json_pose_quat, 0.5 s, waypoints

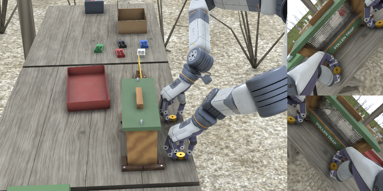R 488 -116 16, 0 0 -100, 97 24 0, 23, tips 14 27 124, 24 65 125, 6 65 126, -10 43 56, -22 41 51. L 492 124 17, 0 0 -100, -96 27 0, 22, tips 15 -28 124, 25 -66 126, 7 -64 125, -10 -43 56, -22 -42 51. Base. Camera 679 1349 850, -5 -89 -45, -100 7 -1
{"right": {"position": [0.488, -0.116, 0.016], "rotation": [0.001, -0.617, -0.787, 0.000], "gripper": 0.023, "thumb": [0.014, 0.027, 0.124], "index": [0.024, 0.065, 0.125], "middle": [0.006, 0.065, 0.126], "ring": [-0.010, 0.043, 0.056], "little": [-0.022, 0.041, 0.051]}, "left": {"position": [0.492, 0.124, 0.017], "rotation": [0.000, -0.603, 0.797, -0.001], "gripper": 0.022, "thumb": [0.015, -0.028, 0.124], "index": [0.025, -0.066, 0.126], "middle": [0.007, -0.064, 0.125], "ring": [-0.010, -0.043, 0.056], "little": [-0.022, -0.042, 0.051]}, "base": [0.000, 0.000, 0.000]}

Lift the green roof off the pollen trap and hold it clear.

{"right": {"gripper": 0.036, "thumb": [0.015, 0.022, 0.124], "index": [0.024, 0.072, 0.125], "middle": [0.006, 0.073, 0.125], "ring": [-0.010, 0.040, 0.064], "little": [-0.021, 0.039, 0.056]}, "left": {"gripper": 0.036, "thumb": [0.015, -0.021, 0.125], "index": [0.024, -0.072, 0.125], "middle": [0.007, -0.073, 0.126], "ring": [-0.010, -0.042, 0.062], "little": [-0.021, -0.040, 0.056]}}
